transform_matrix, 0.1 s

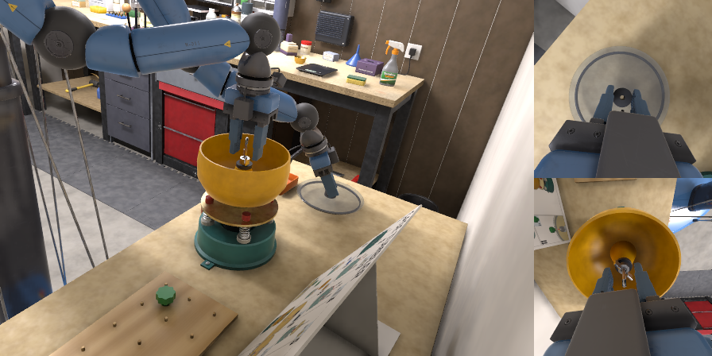R 519 175 236, 0 0 -100, -99 -13 0, 40. L 613 502 43, 44 23 -87, 47 -88 0, 33. Camera 904 -464 572, -40 79 -47, 85 51 12
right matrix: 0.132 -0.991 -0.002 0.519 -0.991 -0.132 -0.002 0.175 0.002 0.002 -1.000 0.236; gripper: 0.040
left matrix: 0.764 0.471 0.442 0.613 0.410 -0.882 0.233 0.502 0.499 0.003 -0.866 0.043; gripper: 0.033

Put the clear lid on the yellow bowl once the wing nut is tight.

right matrix: 0.131 -0.991 -0.002 0.518 -0.991 -0.131 -0.003 0.176 0.002 0.002 -1.000 0.272; gripper: 0.052
left matrix: 0.771 0.456 0.445 0.610 0.396 -0.890 0.225 0.492 0.499 0.003 -0.867 0.090; gripper: 0.000
